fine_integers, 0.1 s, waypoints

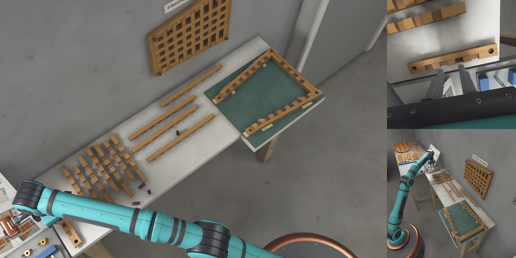R 869 535 75, 0 -1 -100, -99 13 0, 30. Camera 268 433 1419, 33 -32 -89, -70 -71 -1
86908,53485,7543,20662,-23598,45,2959

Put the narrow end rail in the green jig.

86884,53958,6777,20738,-23549,-3,2959
